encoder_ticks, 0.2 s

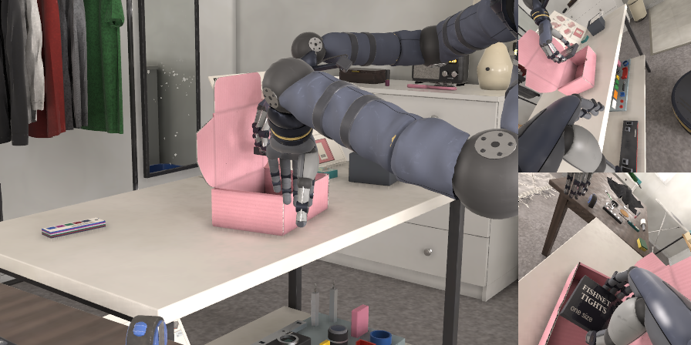R joints 49 65 -53 100 94 -59 -34, 516 -288 150, 0 0 -100, 54 84 0, 64, tips 15 6 125, 21 86 126, 4 86 125, -13 86 122, -28 83 109. L joints 41 40 -44 104 83 -79 -45, 464 126 130, 0 0 -100, 1 100 0, 96, tips 15 12 123, 21 -106 124, 4 -106 126, -13 -106 122, -28 -104 102. Torso joints 718. Base. Camera 431 1214 413, 9 -97 -21, -100 -9 0
2602,2792,1439,3183,3116,1378,1662,64,15,6,125,21,86,126,4,86,125,-13,86,122,-28,83,109,2513,2508,1551,3232,2997,1145,1534,96,15,12,123,21,-106,124,4,-106,126,-13,-106,122,-28,-104,102,718,0,0,2048

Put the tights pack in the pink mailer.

2618,2716,1430,3122,3123,1340,1569,50,15,24,124,21,76,125,4,80,124,-12,83,122,-28,84,109,2513,2508,1551,3232,2997,1145,1535,96,15,12,123,21,-105,125,4,-106,126,-12,-106,122,-28,-104,103,718,0,0,2048
